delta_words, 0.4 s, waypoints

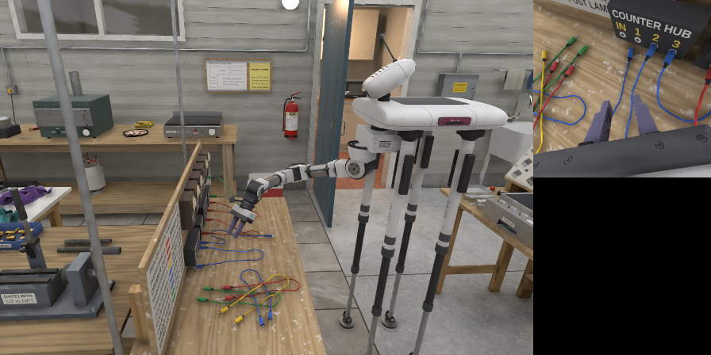R -138 769 1240, -43 79 -43, -69 2 72, 32. Base. Camera 889, 0 37 93, 100 -1 0

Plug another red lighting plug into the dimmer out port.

R left 33 down 34 near 36 tipaway 7 cw 18 tipright 10 B500500500
